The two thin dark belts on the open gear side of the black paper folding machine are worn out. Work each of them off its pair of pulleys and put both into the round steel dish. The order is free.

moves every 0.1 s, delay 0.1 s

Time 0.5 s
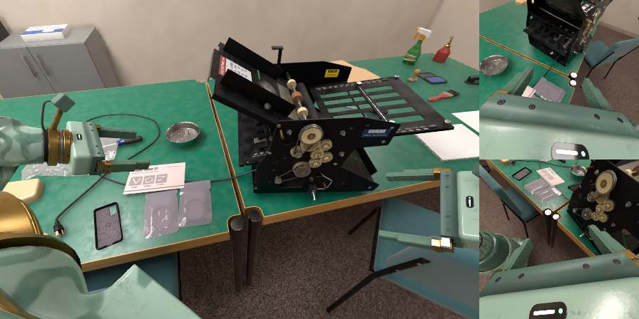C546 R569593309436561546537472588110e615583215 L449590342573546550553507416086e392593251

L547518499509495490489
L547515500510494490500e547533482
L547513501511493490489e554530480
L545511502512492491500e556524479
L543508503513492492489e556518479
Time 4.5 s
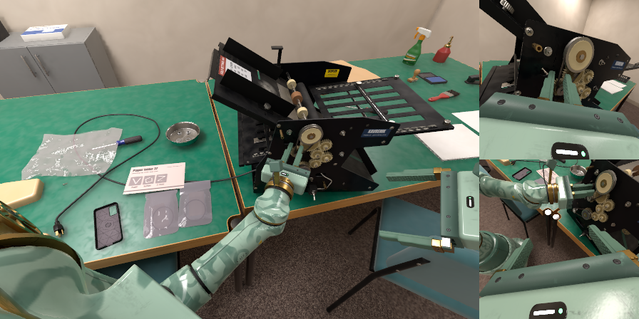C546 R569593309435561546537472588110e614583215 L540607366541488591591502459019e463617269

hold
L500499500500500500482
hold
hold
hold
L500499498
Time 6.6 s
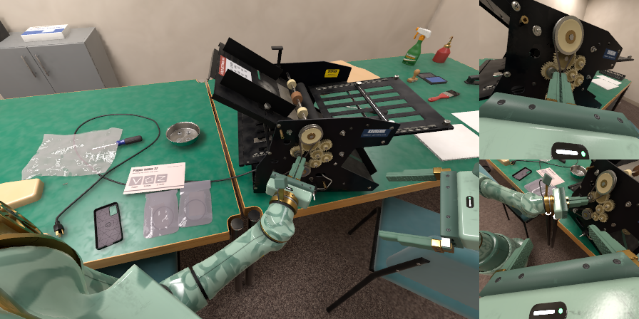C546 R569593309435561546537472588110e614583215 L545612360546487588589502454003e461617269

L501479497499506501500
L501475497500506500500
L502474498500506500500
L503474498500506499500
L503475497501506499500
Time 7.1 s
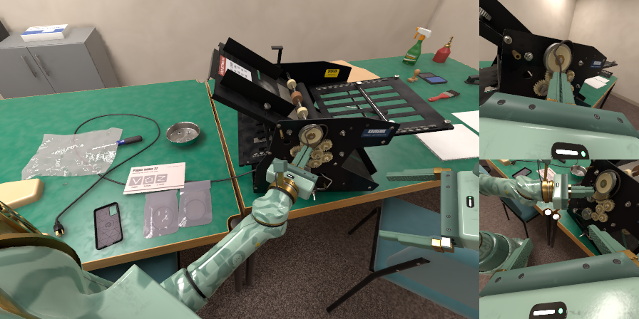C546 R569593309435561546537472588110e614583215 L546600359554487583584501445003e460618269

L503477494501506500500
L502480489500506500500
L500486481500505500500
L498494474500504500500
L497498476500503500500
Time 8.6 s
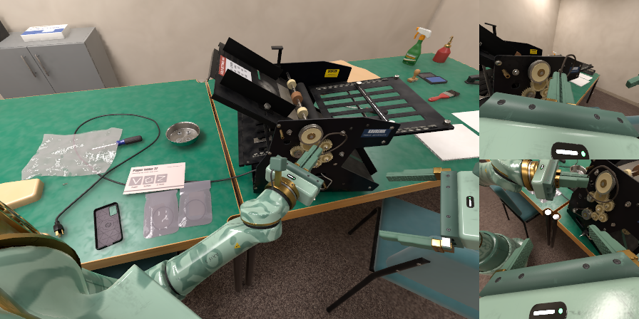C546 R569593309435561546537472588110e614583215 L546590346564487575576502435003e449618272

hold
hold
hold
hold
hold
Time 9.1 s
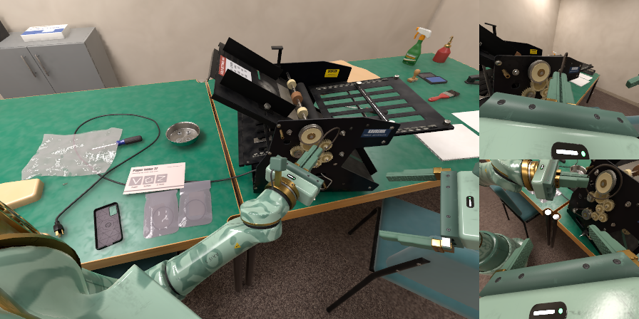C546 R569593309435561546537472588110e614583215 L546590346564487575576501435003e449618272

hold
hold
hold
L492508499497502498500
L483517498493505496500
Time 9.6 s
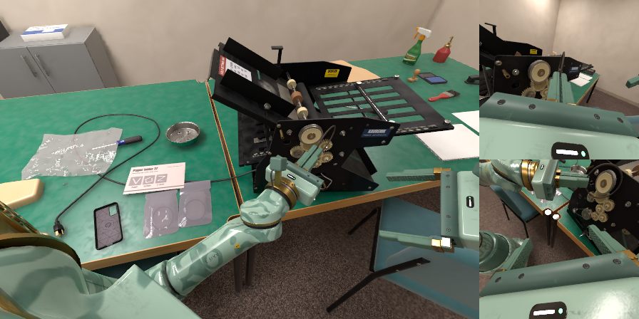C546 R569593309435561546537472588110e614583215 L545592346565488575576499434003e447618272

L473524497490506494500
L465530497487507493500
L459530498485505495500
L454527499485502497500
L450522501486498500500
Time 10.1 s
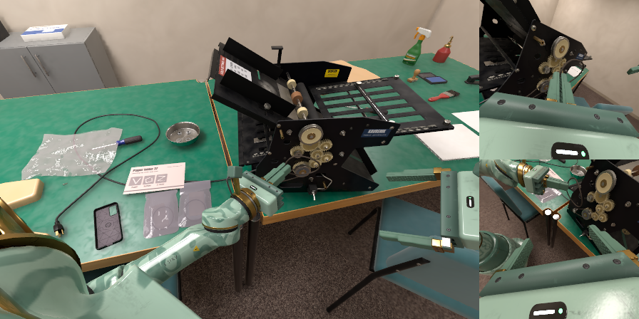C546 R569593309435561546537472588110e614583215 L522608345571500570568474431003e424614268

L448517502487495502500e457482493
L447512506487493504500e460480495
L446509509487491506500e462478498
L446506513488488507500e466477503
L448503516489487508500e471477506
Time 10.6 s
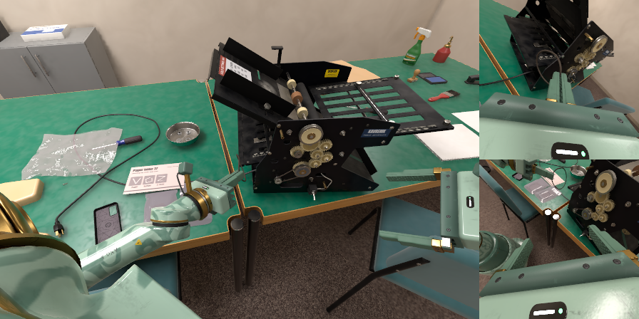C546 R569593309435561546537472588110e615583215 L496613349560522577578466448003e402602267

L450500520490486509500
L453498523490486509500
L456497527490486509500
L457496532490486510500
L459495536490486510500
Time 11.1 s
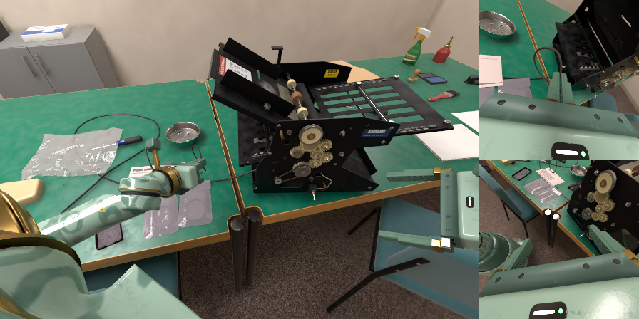C546 R569593309435561546537472588110e614583215 L468613364533548582594473478003e391590277

L462494540490487510500e498484535
L466494544490488510500e503484538
L470494547491489509500e507482541
L475494548491491508500e511483541
L478494548491492508500e516488539
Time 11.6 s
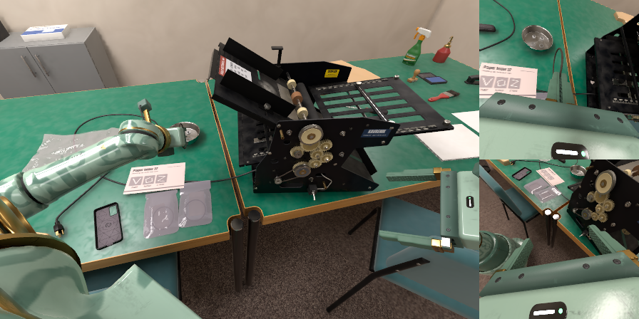C546 R569593309436561546537472588110e615583215 L454611387510564576599486499003e393581298

L482495549492494507500e523493536
L486496550493496506500e530498534
L490497547494497505500
L494498540495498505500
L497499529496499504500
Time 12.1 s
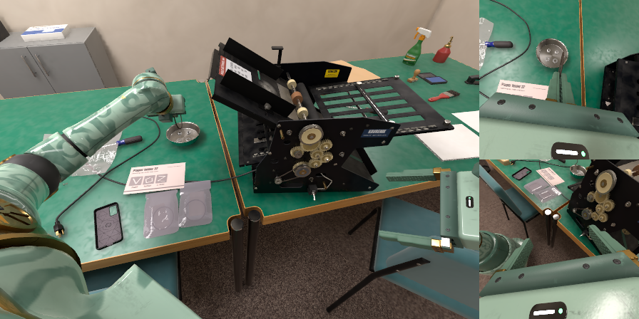C546 R569593309436561546537472588110e614583215 L447609414496575566600498508003e409579316

L498499519498499502500
L499499509
L500500502500500501500
hold
hold
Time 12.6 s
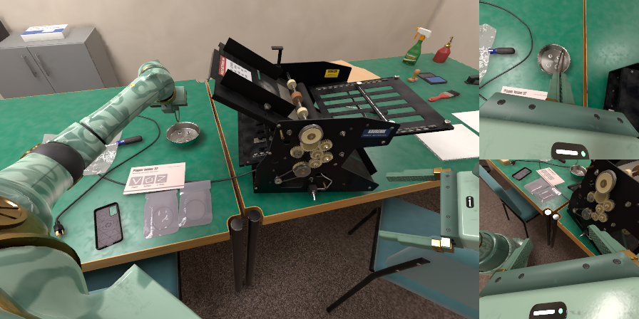C546 R569593309436561546537472588110e614583215 L446609418494576565600500509003e414578320

hold
R500502500 L500502500
R500508500e507501499 L500508500e495502502
R500516500e511505499 L500516500e491506504
R500522500e510511499 L500523500e492511504
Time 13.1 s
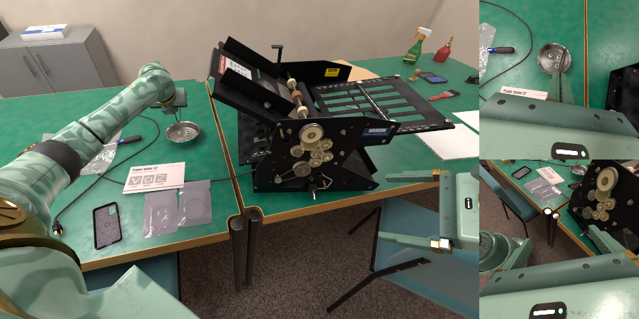C546 R569594308436561546537472588110e616581214 L446610417494576565600500509003e412576320

R500526500e508514499 L500527500e493513503
R500523499e507516500 L499523499e494514503
R500519500e507516501 L500519499e495514503
R500520500e507516501 L500520500499500500500e495513504
R500520499e507517501 L500520500e495513504
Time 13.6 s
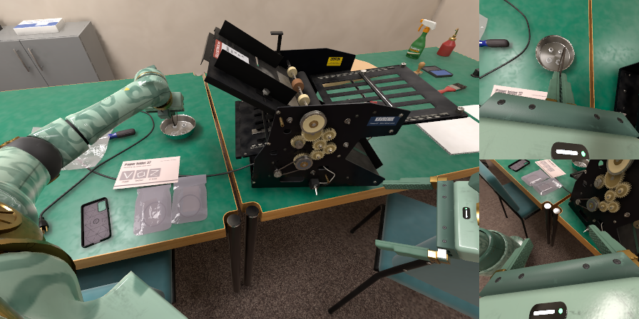C546 R567595304436561546537472588110e618578210 L444612414494576564600500509003e406572318

R500519499e507518501 L499519500e494513503
R499517499e507517502 L499517499e494512503
R499512499e508514502 L500512499501500500500e493510503
Re506506501 Le495503502
L500499499
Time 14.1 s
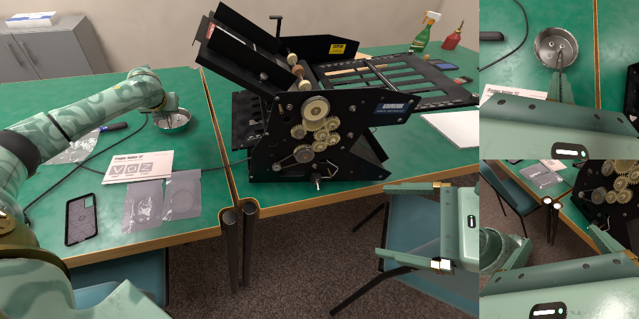C546 R564592300436561546537472588110e619575207 L441608410494576565600500509003e401567316

L499497499500500499500
hold
hold
hold
hold
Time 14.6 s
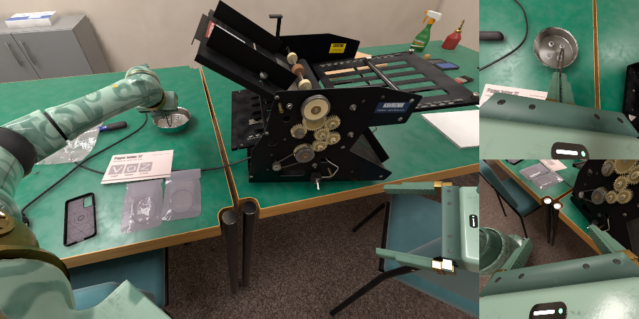C546 R564592300435561546537472588110e620575207 L441608410495576565600499508003e401566316

hold
hold
hold
hold
hold
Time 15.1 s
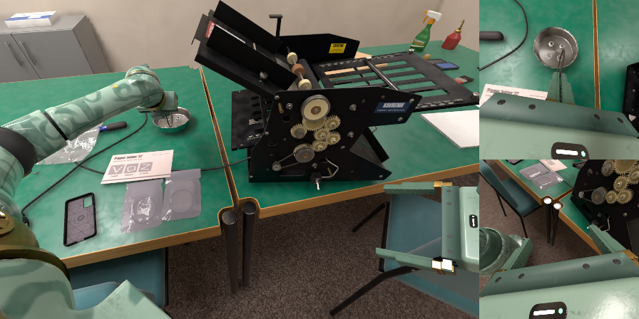C546 R564592300435561546537472588110e620575207 L441608410495576565600499508003e401566316

hold
hold
hold
hold
hold
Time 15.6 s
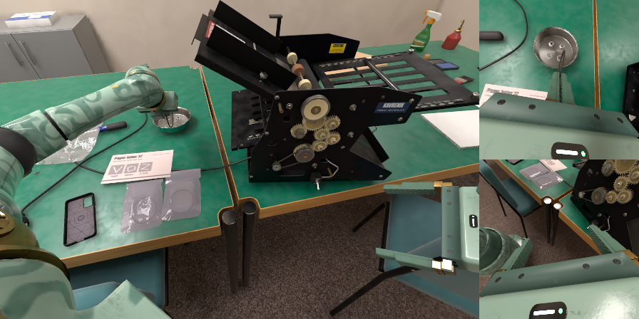C546 R564592300435561546537472588110e620575207 L441608410495576565600499508003e401566316

hold
hold
hold
hold
hold
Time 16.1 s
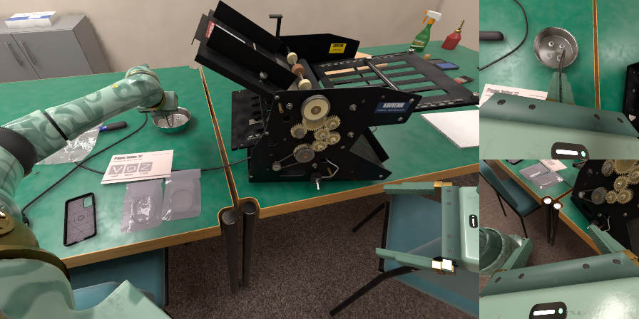C546 R564592300435561546537472588110e620575207 L441609410495576565600499508003e401566316

hold
hold
L500502509
L501503520
L503504527500501501500
L503504530
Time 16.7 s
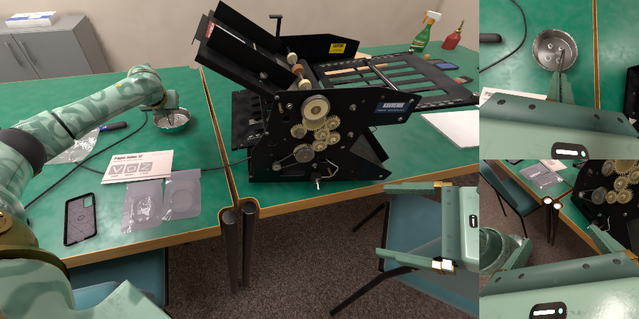C546 R564592300436561546537472588110e620575207 L442610416495576564600500508003e408569320

L502504531
L502505530501501500500
L502510527
L500516522
L496521513
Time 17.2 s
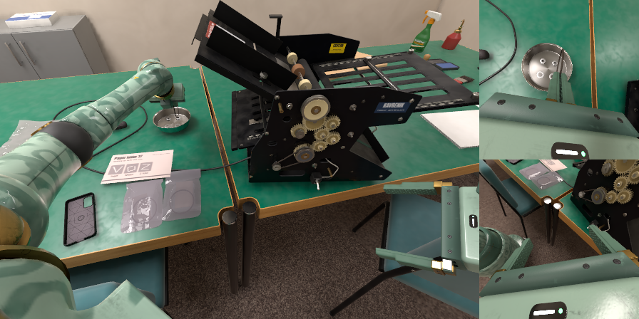C546 R564592300436561546537472588110e620575207 L443614432496577564600500507003e425570328

L491523503
L484521499
L480516498500501500500
L480514498
L482514498
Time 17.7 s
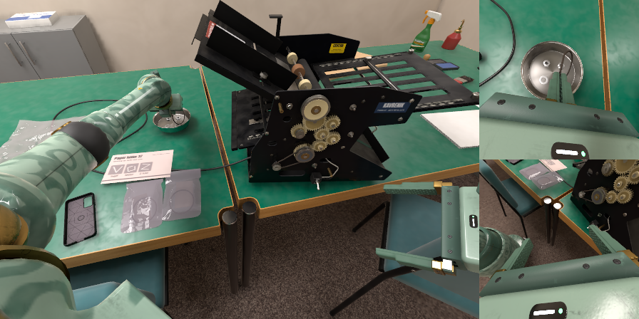C546 R564592300435561546537472588110e620575207 L436626434496576565600500506003e426572327

L486514498
L489514499
L492512499
L495510499500500500516
L497506499
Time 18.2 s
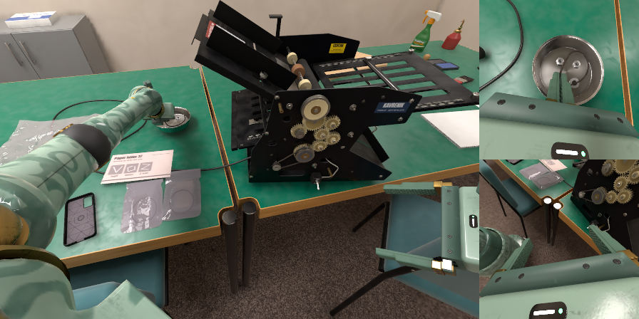C546 R564592300435561546537472588110e620575207 L430634433496576565600500506013e428573328

hold
hold
hold
hold
hold
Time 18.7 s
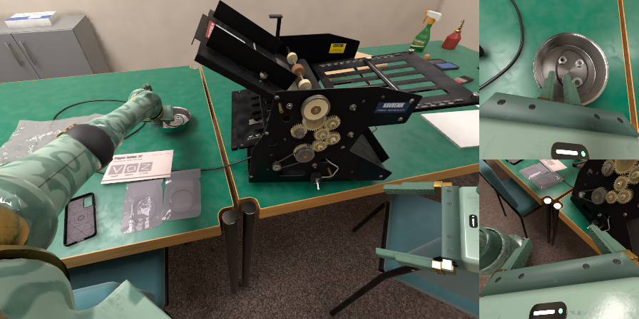C546 R564592300435561546537472588110e620575207 L429635433496576565600500506019e428573328

L500488497
L500475492
L501469481499499500500
L504469470498499501500
L506476459498499502500
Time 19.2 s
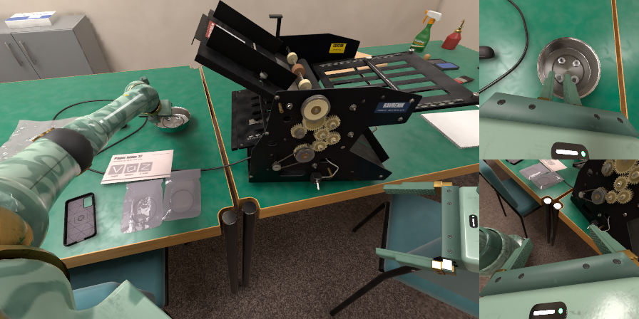C546 R564592300435561546537472588110e620575207 L430624427495577564600501507019e412572321

L507485451497499503500
L510491448497499503500
L512492448497499503500
L514492448497500504500
L517493449498501505500
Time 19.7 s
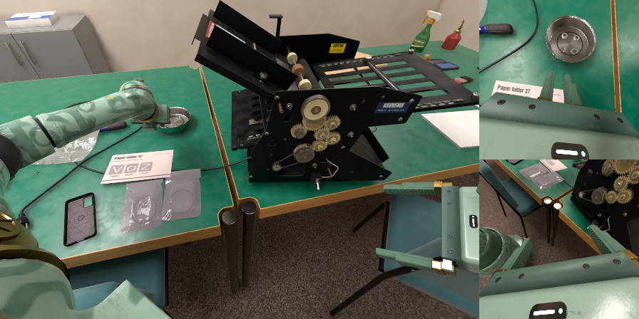C546 R564592300435561546537472588110e620575207 L435616400489578561599507509019e393561311

L520494451499501505500
L523494452499502505500
L528495454500503506500
L532496457502504506500
L536497461503505506500
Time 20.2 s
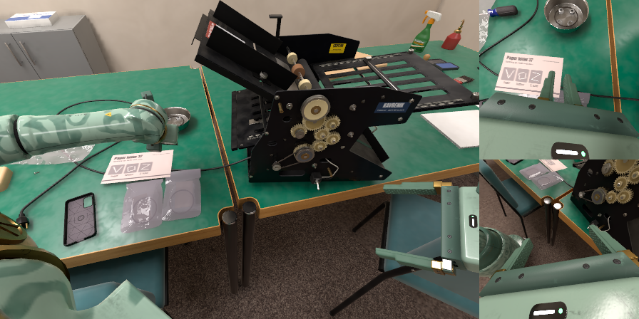C546 R564592300435561546537472588110e620575207 L448613374484577562598518504019e392561310

L539497465504506507500
L544498470506508508500
L548498474507509508500
L550498478508510508500
L551498481509511509500
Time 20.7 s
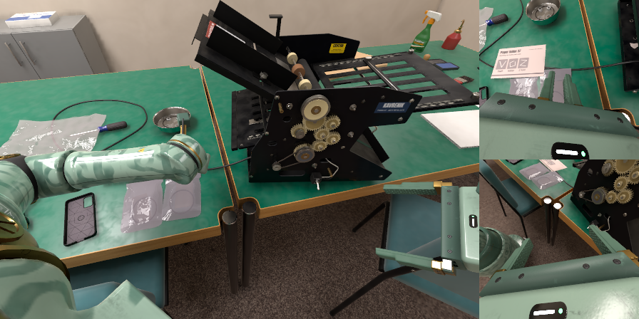C546 R564592300436561546537472588110e620575207 L473611355484566574594533492019e410585312

L552498484510512509500
L552498488511513508500
L549498491511513508500
L546497493511513508500
L544497495511514507500
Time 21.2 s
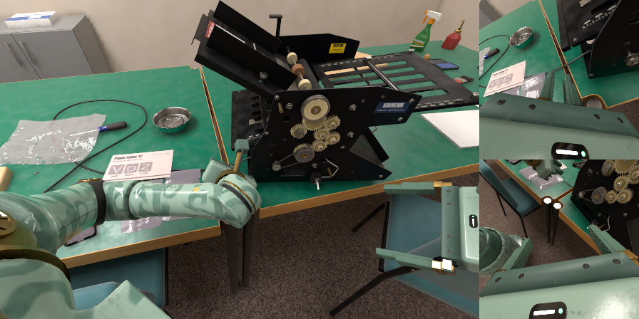C546 R564592300436561546537472588110e620575207 L500610349493547588584551480019e433595314

L543496496511514507500e529488517
L541495497511513507500
L538495497510513507500
L534495497509513506500
L529495498508512505500
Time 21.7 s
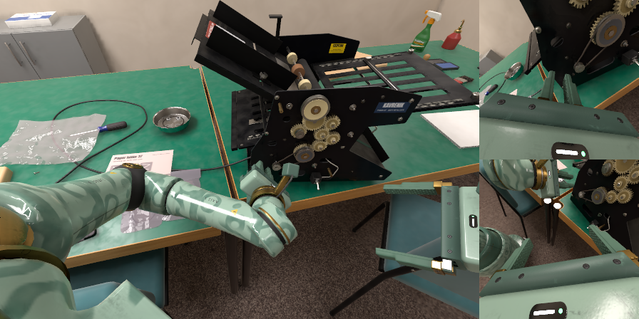C546 R564592300435561546537472588110e619575207 L523608347511528595570566473019e449589321

L521497499506509504500
L512498499504505502500
L506499499
L502499499500501500500
hold
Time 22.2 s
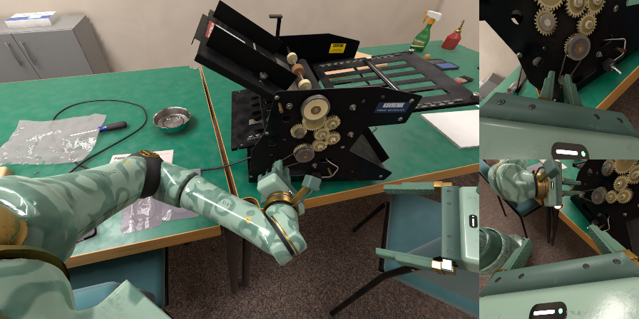C546 R564592300435561546537472588110e619575207 L529607346518522596565571472019e453586323

hold
hold
hold
L504501507500501500500
L507502514
L507502515
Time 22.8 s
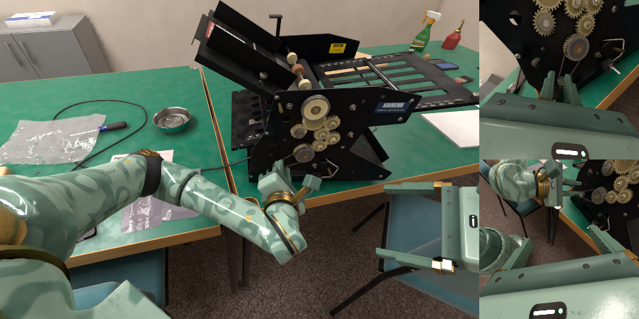C546 R564592300435561546537472588110e620575207 L531607348519522596565571471019e454584324

L505502512
L503501510
L501502509e502492505
L501502509
L501501508
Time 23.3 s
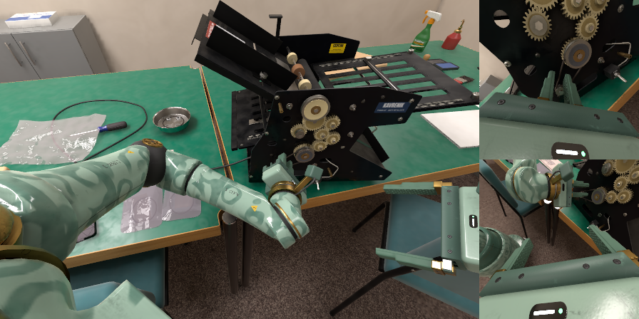C546 R564592300435561546537472588110e620575207 L533609355519522596564571471019e455580327

L501500504
hold
hold
L500500499500500500482
hold
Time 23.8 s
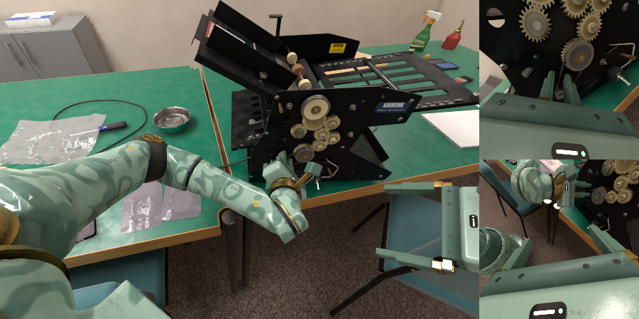C546 R564592300435561546537472588110e620575207 L534609356519522596564571471003e456579327

L499499500
hold
L500499499
L500500495
L499501491
L496502490
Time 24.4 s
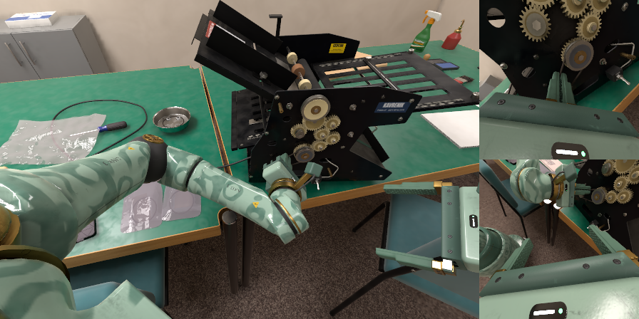C546 R564592300435561546537472588110e619575207 L533609355519522596564571471003e455580326

L494504491
L492506493
L491507493
L491508494
L490509495
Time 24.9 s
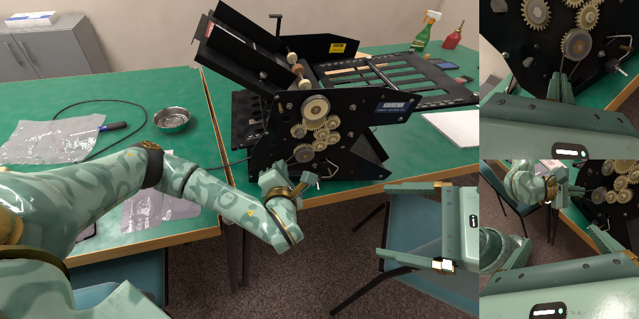C546 R564592300435561546537472588110e619575207 L529612352519522596565571471003e452583325

L490510495
L491511496
L492511496
L494512497500500501500
L500510498
